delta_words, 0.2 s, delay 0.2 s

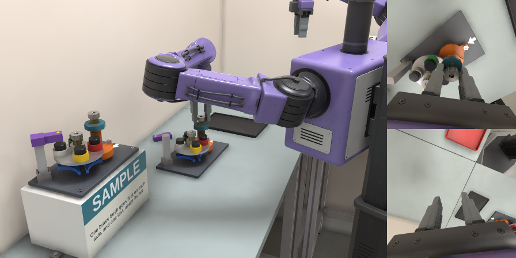R 396 328 1616, 0 100 0, 13 0 -99, 40. L 17 522 1267, 0 100 0, 95 0 30, 33. Base. Camera 653, -1 41 91, 100 1 0

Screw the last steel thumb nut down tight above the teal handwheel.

R right 0 L right 0 ccw 27 B500500500
